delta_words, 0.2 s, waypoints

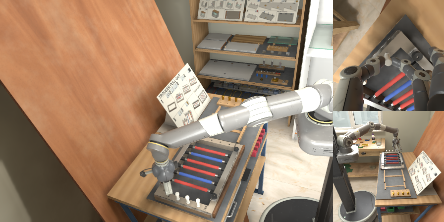R -136 1102 959, -1 100 6, -23 -6 97, 10, tips 0 -19 175, 30 95 176, 0 15 178, -30 102 174. Base. Camera 2060, -7 58 81, 99 12 0

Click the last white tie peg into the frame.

R down 8 tipaway 0 close 10t500525488i500500500m500462479r500506496
